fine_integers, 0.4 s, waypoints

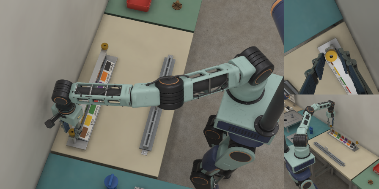R 603 352 963, -1 -1 -100, 99 -16 0, 38. Base. Camera 122 1053 2585, 15 -50 -85, -94 -33 3
60341,35179,96328,23864,20404,-132,3835,0,0,0

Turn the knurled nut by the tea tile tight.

60266,35232,96273,13054,28561,-152,3839,3,-9,0
